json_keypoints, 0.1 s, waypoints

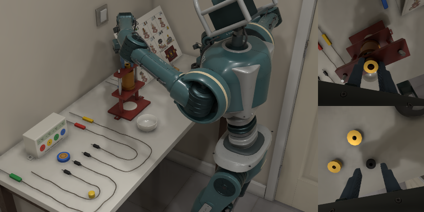R 335 -428 899, 0 -1 -100, -16 -99 1, 40. L 544 -61 1083, 1 0 -100, -64 -77 0, 28. Base. Camera -448 1280 2021, 43 -70 -57, -85 -52 0
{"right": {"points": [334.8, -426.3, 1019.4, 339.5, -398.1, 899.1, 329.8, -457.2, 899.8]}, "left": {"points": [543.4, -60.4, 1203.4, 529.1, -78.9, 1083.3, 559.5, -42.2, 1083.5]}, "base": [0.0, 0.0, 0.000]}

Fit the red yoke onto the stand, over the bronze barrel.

{"right": {"points": [334.2, -425.4, 1004.4, 339.0, -397.2, 884.1, 329.3, -456.3, 884.8]}, "left": {"points": [541.9, -60.1, 1203.4, 523.9, -83.2, 1083.2, 562.0, -37.2, 1083.5]}, "base": [0.3, 0.8, 0.000]}
